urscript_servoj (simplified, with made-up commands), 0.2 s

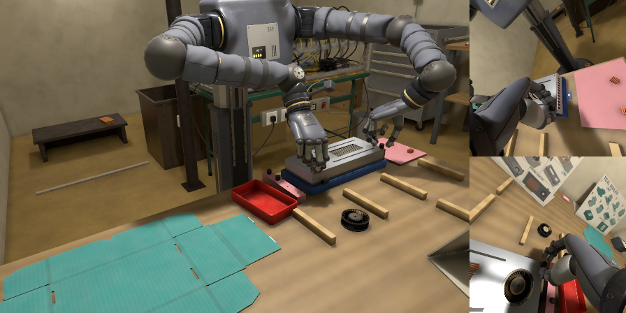R joints 87 39 -106 118 43 -81 103, 509 -135 78, 0 1 -100, 97 -25 -1, 20, tips 15 29 124, 23 64 126, 6 64 125, -10 41 66, -21 39 60. L joints 86 23 -101 66 126 -93 -118, 515 120 78, 0 -1 -100, 92 40 0, 20, tips 15 -29 124, 24 -65 125, 6 -64 125, -10 -40 66, -21 -39 60. Torso joints 721. Base. Camera 1061 -686 468, -78 46 -43, 53 85 -4
right: servoj([1.5236, 0.6826, -1.8451, 2.0667, 0.7437, -1.4204, 1.7992])
right: rq_move(201)
right: set_thumb([0.015, 0.029, 0.124])
right: set_index([0.023, 0.064, 0.126])
right: set_middle([0.006, 0.064, 0.125])
right: set_ring([-0.010, 0.041, 0.066])
right: set_little([-0.021, 0.039, 0.060])
left: servoj([1.4985, 0.4094, -1.7705, 1.1468, 2.1941, -1.6165, -2.0527])
left: rq_move(201)
left: set_thumb([0.015, -0.029, 0.124])
left: set_index([0.024, -0.065, 0.125])
left: set_middle([0.006, -0.064, 0.125])
left: set_ring([-0.010, -0.040, 0.066])
left: set_little([-0.021, -0.039, 0.060])
set_torso([0.721])
set_base([0.000, 0.000, 0.0000])

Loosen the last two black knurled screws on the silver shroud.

right: servoj([1.4890, 0.5305, -1.7940, 1.9461, 0.8826, -1.7207, 2.1736])
right: set_ring([-0.010, 0.041, 0.065])
right: set_little([-0.021, 0.039, 0.059])
left: servoj([1.5217, 0.2836, -1.8280, 1.0769, 2.0861, -1.7948, -2.4141])
left: rq_move(200)
left: set_middle([0.006, -0.064, 0.126])
left: set_little([-0.021, -0.039, 0.059])
set_torso([0.723])
set_base([0.000, 0.000, 0.0001])
